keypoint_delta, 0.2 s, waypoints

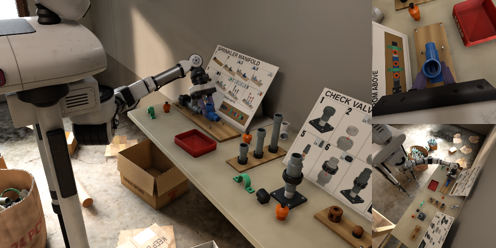R 108 601 1252, 30 82 -49, -85 -1 -53, 33. Base. Camera 664, 1 47 88, 100 -1 0

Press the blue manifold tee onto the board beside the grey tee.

R499508505471500481526500516 B500500500
